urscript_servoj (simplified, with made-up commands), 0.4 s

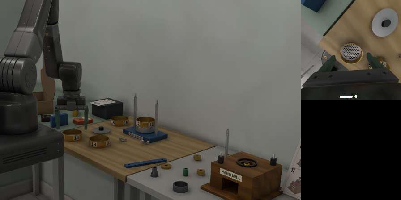R joints -36 51 114 1 16 -17, 382 151 53, 0 0 -100, 79 -62 0, 99. Torso joints 456. Base. Camera -674 -1419 658, 66 70 -25, 73 -68 3
servoj([-0.6197, 0.8836, 1.9846, 0.0093, 0.2733, -0.2939])
rq_move(26)
set_torso([0.456])
set_base([0.000, 0.000, 0.0000])

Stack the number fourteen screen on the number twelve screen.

servoj([-0.6176, 0.9245, 1.9783, 0.0104, 0.2387, -0.2972])
